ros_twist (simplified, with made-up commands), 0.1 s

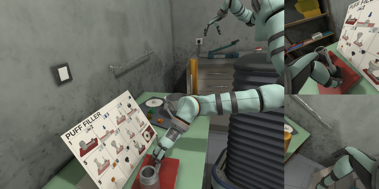R 378 -223 398, 0 0 -100, 100 0 0, 81, tips 13 -10 103, 18 89 104, 3 90 105. L 239 628 74, 46 11 -88, 24 -97 1, 44, tips 13 -12 105, 18 -68 105, 4 -68 105. Base. Camera -59 957 489, 66 -65 -38, -73 -67 -13

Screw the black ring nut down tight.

right_twist: {linear: {x: -0.003, y: 0.002, z: 0.002}, angular: {x: 0.00, y: 0.00, z: 0.00}}
right_gripper: {position: 0.081}
right_thumb: {thumb_x: 0.000, thumb_y: 0.000, thumb_z: 0.000}
right_index: {index_x: 0.000, index_y: 0.000, index_z: 0.000}
right_middle: {middle_x: 0.000, middle_y: 0.000, middle_z: 0.000}
left_twist: {linear: {x: -0.003, y: 0.002, z: -0.007}, angular: {x: 0.00, y: 0.01, z: -0.15}}
left_gripper: {position: 0.036}
left_thumb: {thumb_x: 0.003, thumb_y: 0.043, thumb_z: 0.001}
left_index: {index_x: -0.003, index_y: 0.059, index_z: 0.000}
left_middle: {middle_x: 0.000, middle_y: 0.047, middle_z: 0.000}
cmd_vel: {linear: {x: 0.000, y: 0.000}, angular: {z: 0.00}}
